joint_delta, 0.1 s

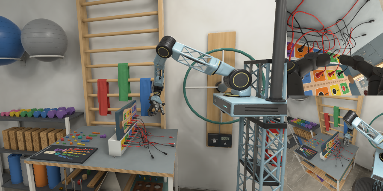R joints 2 60 -49 106 -102 -79 -33, 626 -252 1005, 22 52 -83, -54 77 34, 17, tips 0 -22 158, 30 123 159, 0 19 160, -30 125 157. Torso joints 665. Camera 542 1211 1394, 10 -98 -15, -99 -10 -4

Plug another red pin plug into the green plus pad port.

R481503493492413483376499t500500500i500503498m500500500r500500501 T499
